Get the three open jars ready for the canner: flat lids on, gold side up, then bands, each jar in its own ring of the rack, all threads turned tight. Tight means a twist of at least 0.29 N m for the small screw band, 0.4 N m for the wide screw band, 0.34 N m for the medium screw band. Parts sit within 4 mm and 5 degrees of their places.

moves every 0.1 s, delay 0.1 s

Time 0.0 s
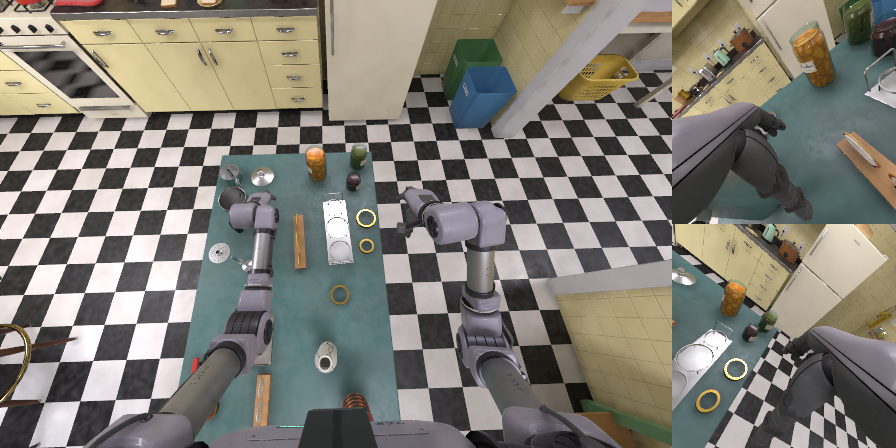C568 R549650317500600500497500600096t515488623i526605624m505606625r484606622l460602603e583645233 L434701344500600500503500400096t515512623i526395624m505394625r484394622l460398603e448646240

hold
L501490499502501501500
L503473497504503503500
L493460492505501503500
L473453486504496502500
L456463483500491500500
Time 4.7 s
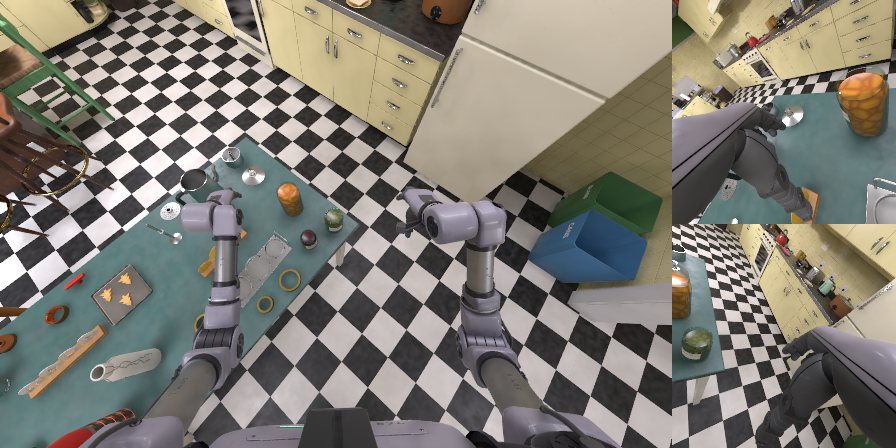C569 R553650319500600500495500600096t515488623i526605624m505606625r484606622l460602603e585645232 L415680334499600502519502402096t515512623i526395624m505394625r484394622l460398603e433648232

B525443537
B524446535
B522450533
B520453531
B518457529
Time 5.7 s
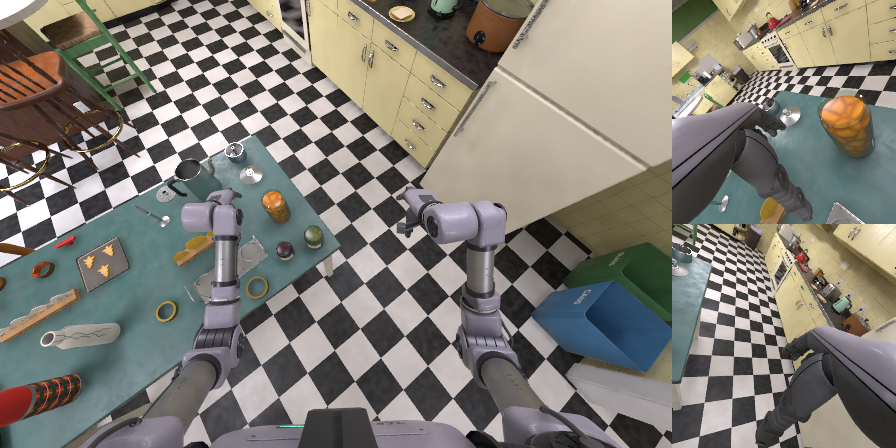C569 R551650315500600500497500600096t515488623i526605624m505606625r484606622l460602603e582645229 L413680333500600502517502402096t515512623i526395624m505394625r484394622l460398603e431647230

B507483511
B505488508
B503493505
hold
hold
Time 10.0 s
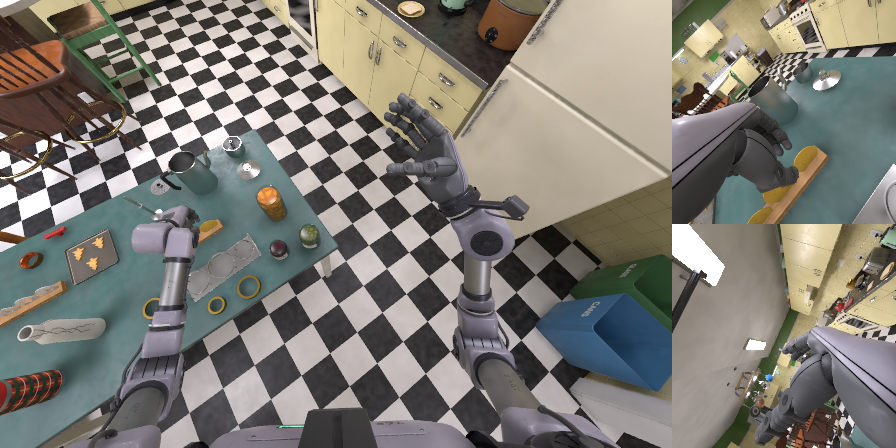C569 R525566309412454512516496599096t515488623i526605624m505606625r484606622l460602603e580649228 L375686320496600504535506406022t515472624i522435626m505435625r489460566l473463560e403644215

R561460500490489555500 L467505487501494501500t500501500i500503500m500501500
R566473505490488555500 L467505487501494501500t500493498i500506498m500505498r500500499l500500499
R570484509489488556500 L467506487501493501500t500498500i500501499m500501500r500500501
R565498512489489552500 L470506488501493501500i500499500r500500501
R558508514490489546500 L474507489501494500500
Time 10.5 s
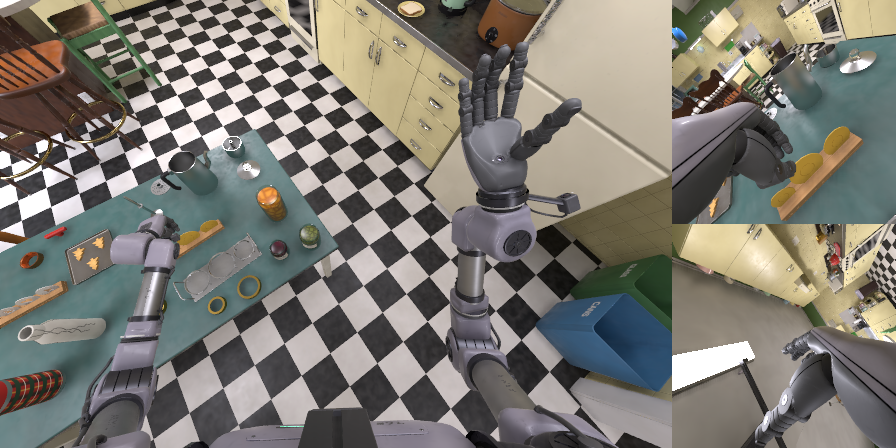C569 R561548311484402515487517598096t515488623i526605624m505606625r484606622l460602603e577650227 L357689313494600506545508411012t515466624i522440625m505440625r489460566l473463559e393639210

R552516516490490543500e492502500 L475508490500494500500
R548527518489490545500e501500498 L475509490500494500500r500500499l500500501
R551538522487489550500e501500498 L476512490501494499500
R547552524486488554500e493502499 L477515489501494499500
R537560525485489553500e493502500 L482515492500494499500
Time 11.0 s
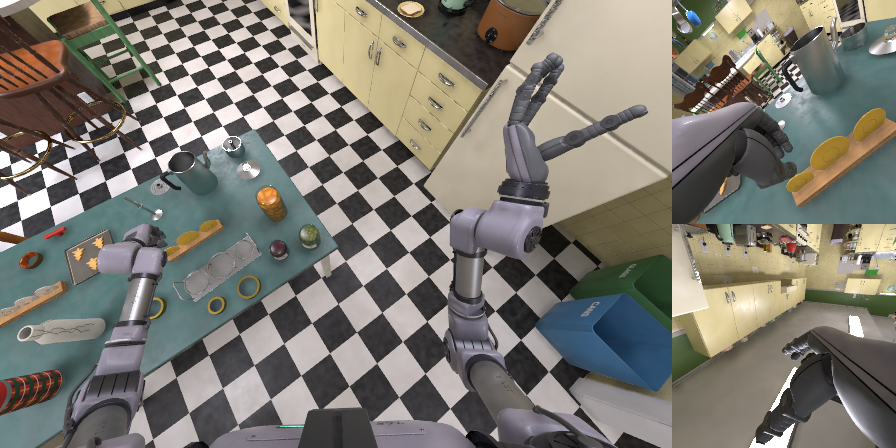C569 R591562321555426537455511589096t515488623i526605624m505606625r484606622l460602603e575650227 L344694308495600506554508416014t515468624i522439625m505439625r489460566l473463560e389636209

R525568524483490553500 L488515495500495499500
R513573521481491552500 L493514497500497499500
R500580516479492553500 L495513497500498500500
R488579510478493551500 L498509499500499500500
R475579503475494551500
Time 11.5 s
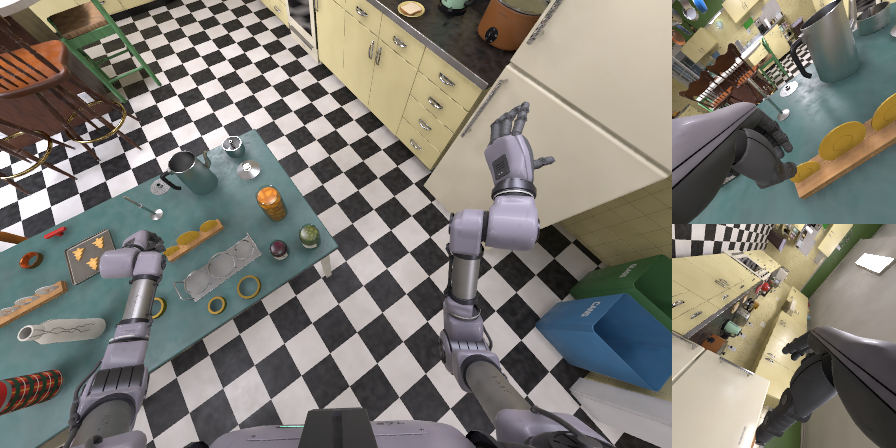C569 R599602332580511559442486580096t515488623i526605624m505606625r484606622l460602603e573651226 L339701305496600506560507420014t515468624i522439625m505439625r489460566l473463560e390636211

R465576495472495549500 L500502500
R456570485469495546500
R450564477467496543500
R450553470467496537500
R455539468470496529500
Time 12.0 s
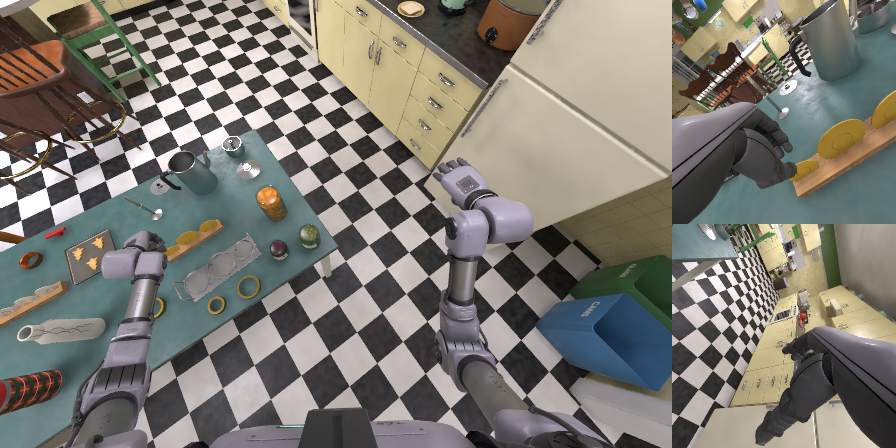C569 R576642325532588535450484585096t515488623i526605624m505606625r484606622l460602603e570652226 L339702305496600505560507420014t515468624i522439625m505439625r489460566l473463560e391637212

R463527470475496522500
R473517476481497516500
R483510483486498510500
R492505490492499505500
R497502497497500502500
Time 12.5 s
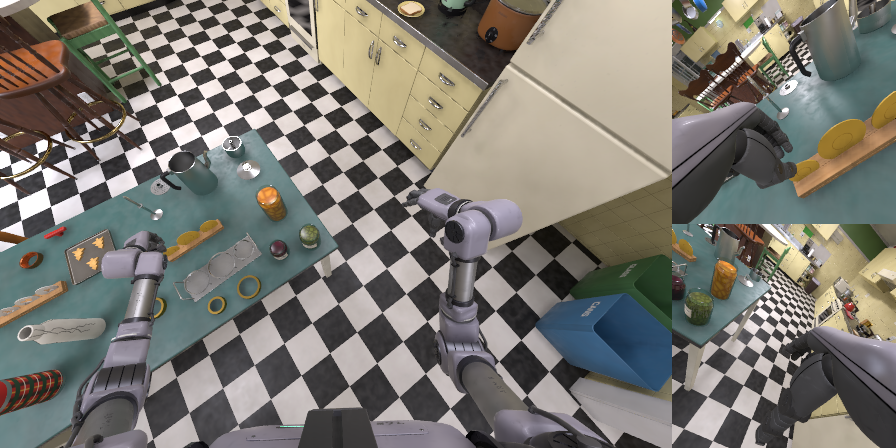C569 R560653311501600501448499585096t515488623i526605624m505606625r484606622l460602603e570652226 L339702305496600505560507420014t515468624i522439625m505439625r489460566l473463560e391637212

R499501499499500501500
hold
hold
L500511499500498500500
L499521499500497500500
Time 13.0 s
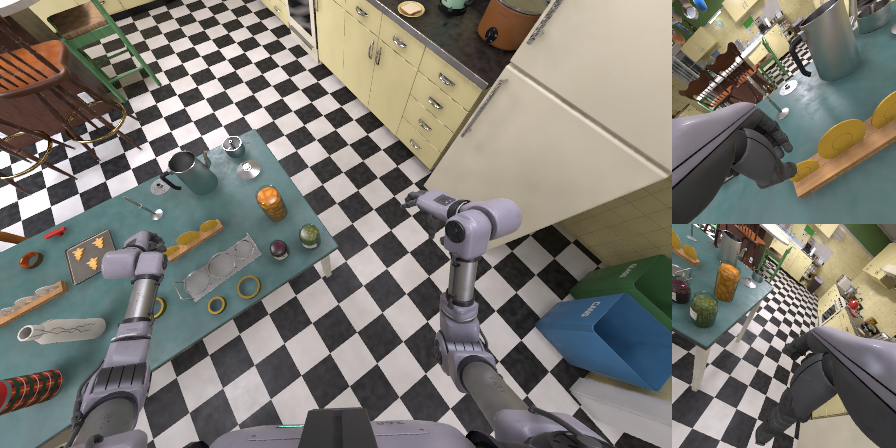C569 R559654310500600500448500585096t515488623i526605624m505606625r484606622l460602603e570652226 L339702305496600506560507420014t515468624i522439625m505439625r489460566l473463560e391637212

L500522500
L500516501
L500508500
hold
hold
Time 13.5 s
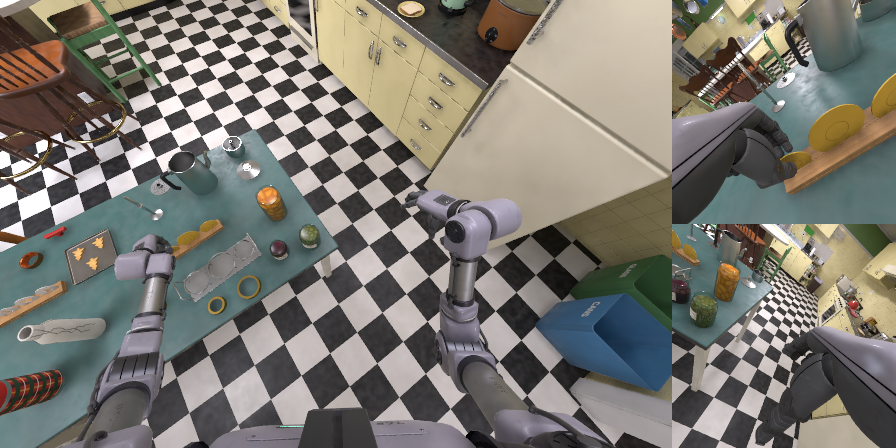C569 R559654310500600500448500585096t515488623i526605624m505606625r484606622l460602603e571652226 L339710305496600505562507422014t515468624i522439625m505439625r489460566l473463560e395639216

hold
Lt500498500i500502500m500502500
Lt500495500i500505500m500505500
Lt500495500i499505500m500505500
Lt500495500i499506500m500505500
L500500500500501500500t500495500i499506500m500505500
L500499500t500500499i499505500m500505500
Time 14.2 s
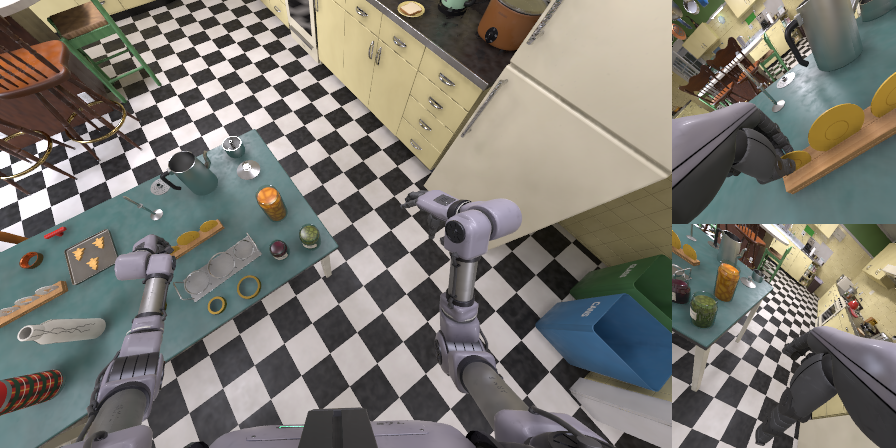C569 R559654310500600500448500585096t515488623i526605624m505606625r484606622l460602603e571652226 L339710305496600505562507422004t515463625i521444626m505444626r489460566l473463560e395639216

L499491500500500500500t500496499i500502499m500502499l500500499
L499480500500498500500t501491497i500503498m500502498r500500498l500500498
L500463500499496498500t502486495i500503497m500502497r500500497l500500497
L502451499498494494500t501488496i500504498m500504498r500500497
L509442498496491490500i499507498m500506498r500500497l500500497
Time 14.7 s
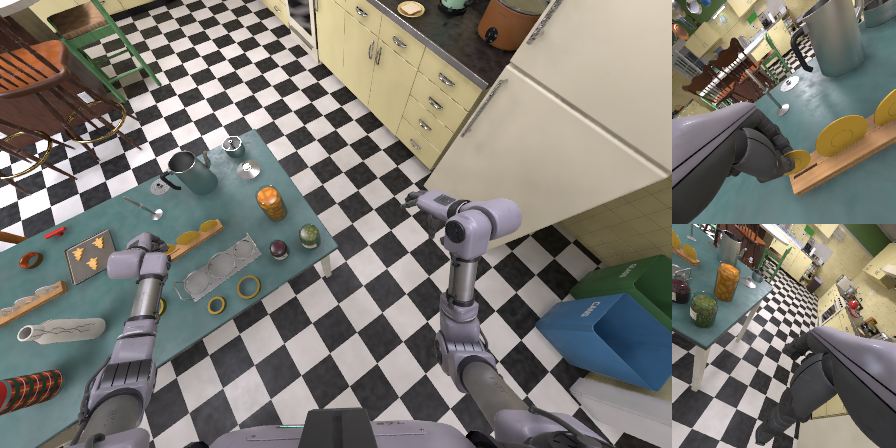C569 R559654310500600500448500585096t515488623i526605624m505606625r484606622l460602603e571652226 L339703305497600505564506423000t515460624i521446625m505446625r489460564l473463558e391637212

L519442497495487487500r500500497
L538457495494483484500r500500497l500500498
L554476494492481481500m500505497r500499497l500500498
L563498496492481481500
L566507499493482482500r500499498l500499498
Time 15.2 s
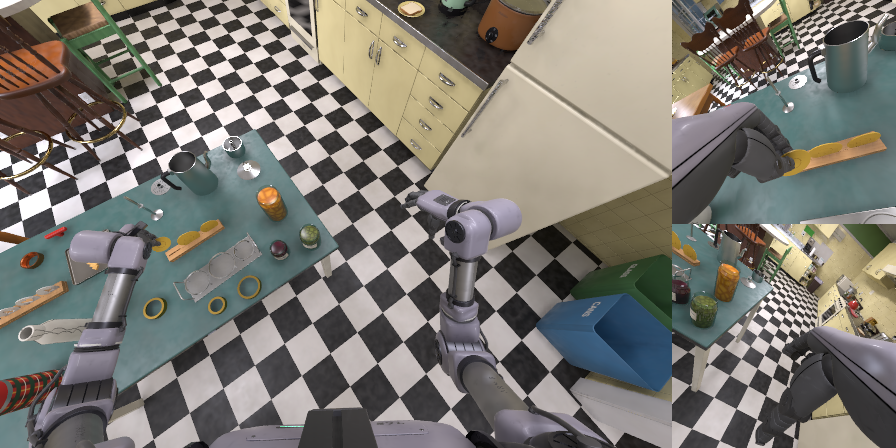C569 R559654310500600500448500585096t515488623i526605624m505606625r484606622l460602603e571652226 L354679303519598498579484441000t515461624i521446626m505447625r489460559l473463554e382629207

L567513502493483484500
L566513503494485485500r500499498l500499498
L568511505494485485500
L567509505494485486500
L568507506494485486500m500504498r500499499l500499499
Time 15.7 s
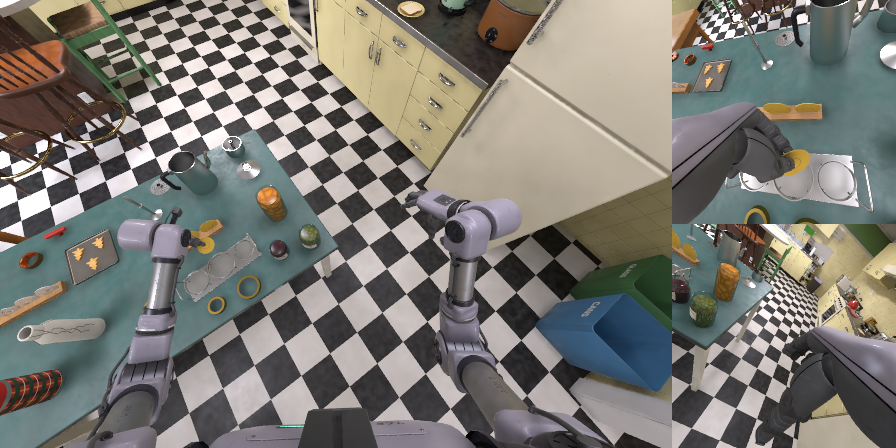C569 R559654310500600500448500585096t515488623i526605624m505606625r484606622l460602603e570652226 L389684303546589498584455470000t515461624i521446626m505447625r488458556l473461552e401643215

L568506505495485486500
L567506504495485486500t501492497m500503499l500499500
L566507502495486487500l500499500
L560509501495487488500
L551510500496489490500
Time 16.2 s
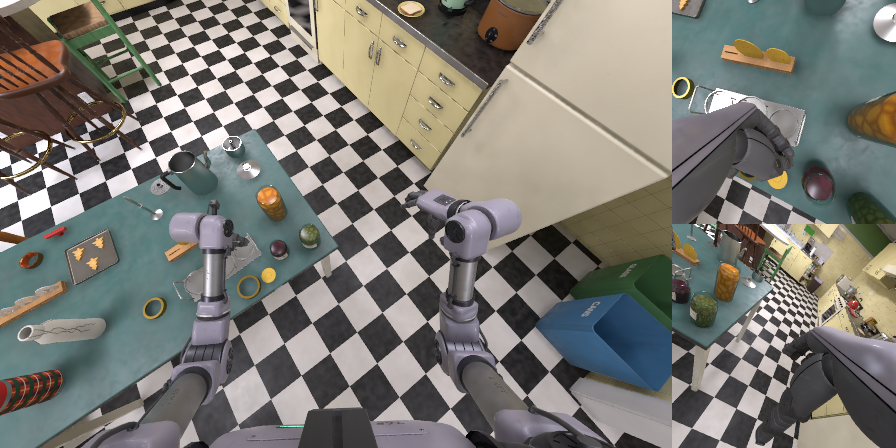C569 R559654310500600500448500585096t515488623i526605624m505606625r484606622l460602603e570652226 L425687305566575506575434497000t515457623i521448625m505450624r488457555l472460551e428652222

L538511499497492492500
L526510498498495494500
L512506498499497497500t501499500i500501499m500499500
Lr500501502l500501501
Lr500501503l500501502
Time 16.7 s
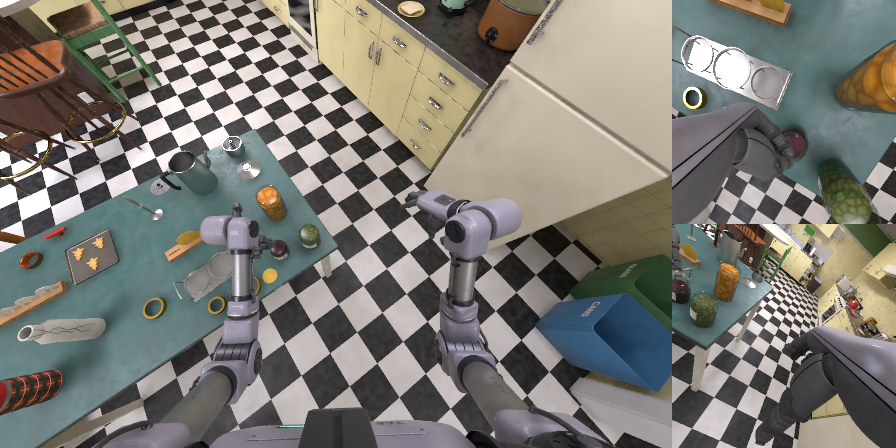C569 R559654310500600500448500585096t515488623i526605624m505606625r484606622l460602603e570652226 L443691305574567512566425510000t515457623i521448625m505449624r488457555l472460551e442654222

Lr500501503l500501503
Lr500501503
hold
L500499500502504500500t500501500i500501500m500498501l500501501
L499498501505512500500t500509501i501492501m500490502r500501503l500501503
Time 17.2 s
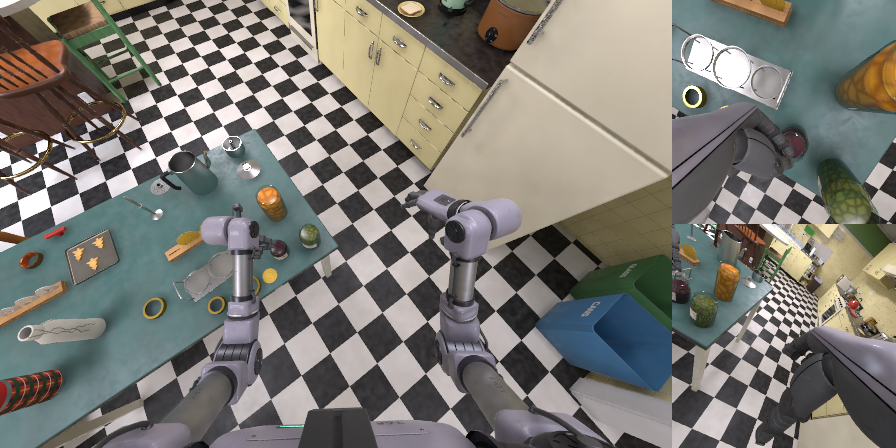C569 R559654310500600500448500585096t515488623i526605624m505606625r484606622l460602603e571652226 L443691305574567512566425511000t515458624i521447625m505448624r488459560l473461554e442654221

L499497500509521499500t500519501i501486501m500481501r500501505l500501504
L498496499513528499500t500520500i502482500m500481500r500501505l500501505
L498497498515532499500t500514500i501486500
L498497497515534499500
L499498496515534498500m500498500
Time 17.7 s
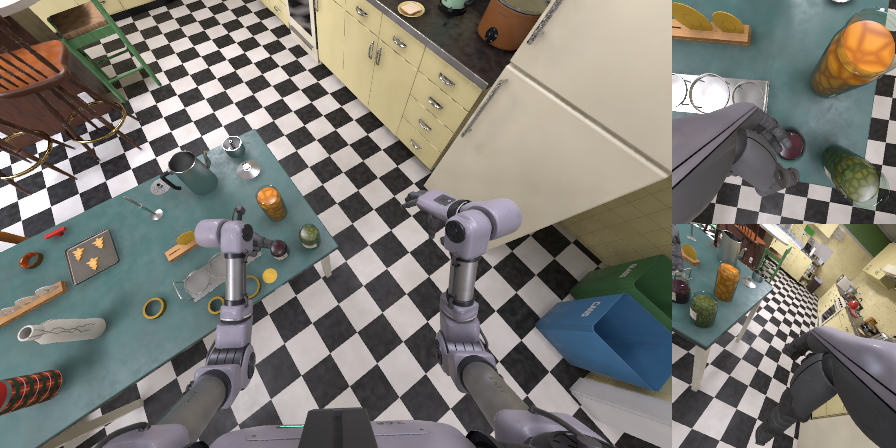C569 R559654310500600500448500585096t515488623i526605624m505606625r484606622l460602603e571652226 L442690304576565494562426472035t515478624i523429626m505427625r489460565l473463559e437654219

L499499494515533498500
R500500500 L498499493515534499500
L498499493515533499500
L498500492515534498500
L499501491515534498500
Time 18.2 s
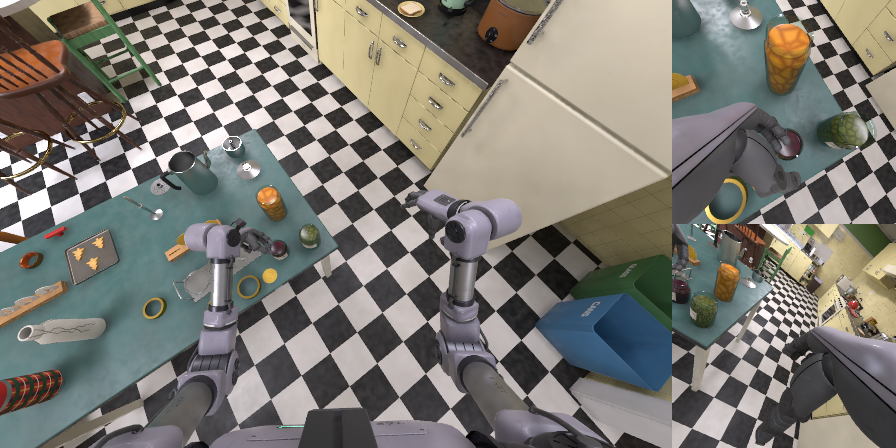C569 R559654310500600500448500585096t515488623i526605624m505606625r484606622l460602603e571652226 L441689300565569468527439425040t515481624i523426626m505426625r489460566l473463560e428653216

L499501491515534498500
L499500490515534498500
L499500490515534498500
L499501489515534499500
L499502490515534498500
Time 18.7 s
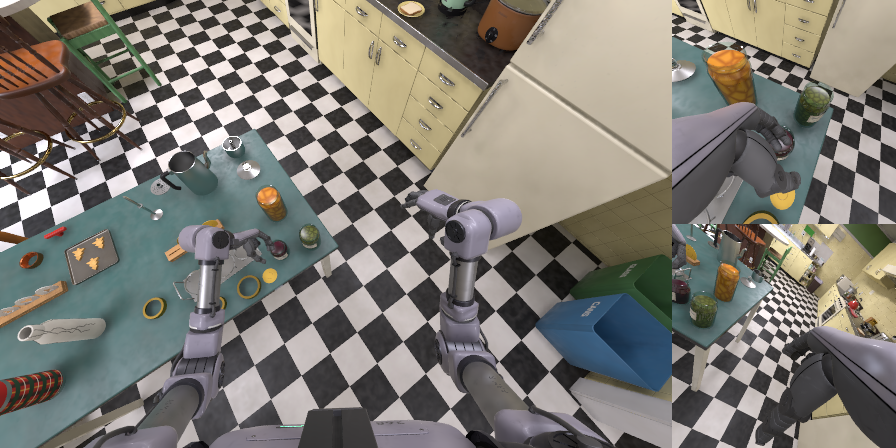C569 R559654310500600500448500585096t515488623i526605624m505606625r484606622l460602603e571652226 L440690294543578454473462411040t515481624i523426626m505426625r489460566l473463560e421652215

L498502489515534498500
L498503489514533498500
L498504489515534498500
L498505489515534498500
L497507489514533498500
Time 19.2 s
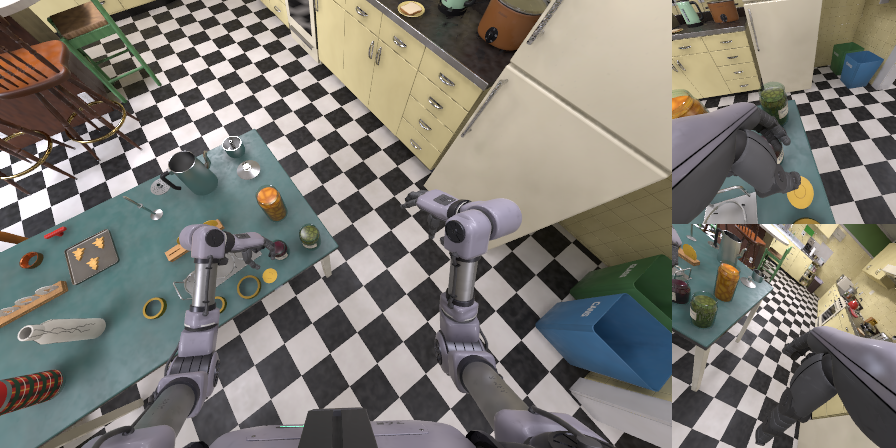C569 R559654310500600500448500585096t515488623i526605624m505606625r484606622l460602603e571652226 L438692289518589458424486437040t515481624i523426626m505425625r489460566l473463560e419651216

L498509489514533497500
L498512489515534497500
L497516490515534498500
L496521491515533498500
L497526492515532498500
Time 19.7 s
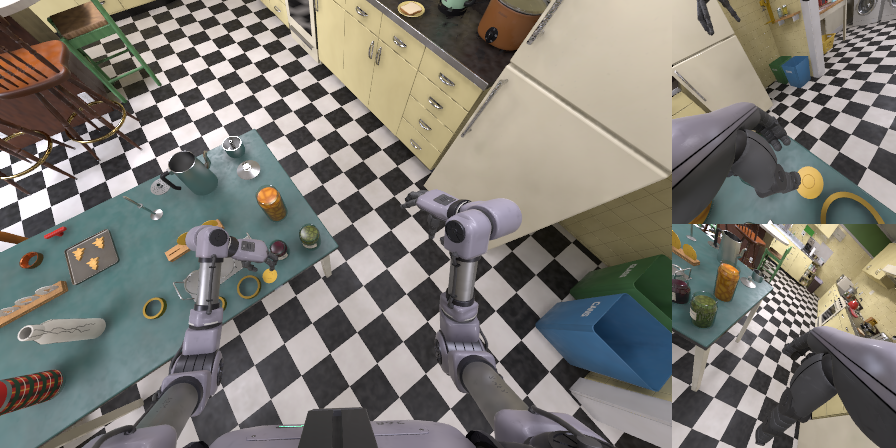C569 R559654310500600500448500585096t515488623i526605624m505606625r484606622l460602603e571652226 L436698284502598478400500491040t515481624i523426626m505425625r489460566l473463560e421652216

L497532493513529498500
L499531495510522498500
L499525498507515499500
L499515500504509500500
L500507500
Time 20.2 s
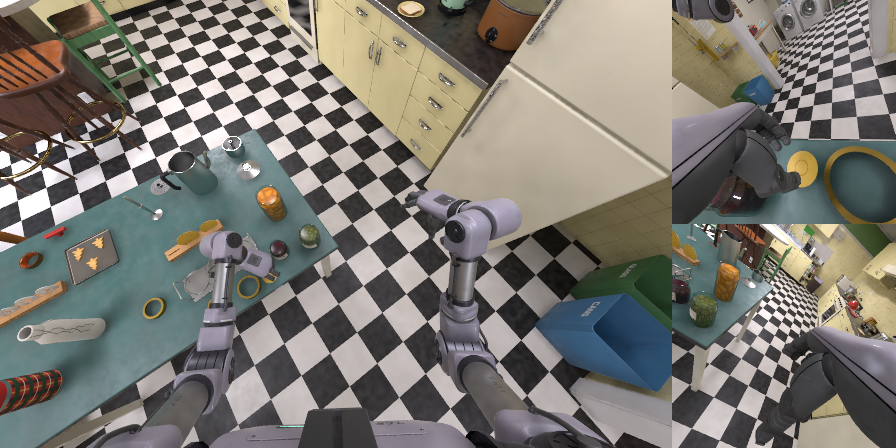C569 R559654310500600500448500585096t515488623i526605624m505606625r484606622l460602603e570652226 L435713281500600499407501536040t515481624i523426626m505425625r489460566l473463560e428653217

hold
hold
hold
Lt500501500i500498500
Lt500507501i501490501m500495501r500501505l500500501
Lt500518501i502481501m500485501r500498526l501502514
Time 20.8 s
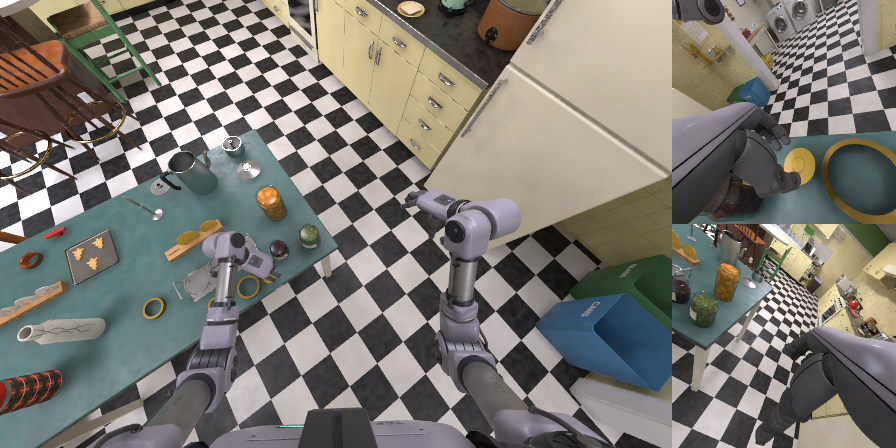C569 R559654310500600500448500585096t515488623i526605624m505606625r484606622l460602603e571652226 L435714281500600500407500538042t515481625i523425626m505425625r489460566l473463560e428653218

Lt500526499i502474499m500475501r498471551l499490538
Lt500524497i502482498m500475499r496443548l492457546
Li501489497r495444526l487437526
Lt500506499m500493499r497468506l490453505
Lr499484498l495476494
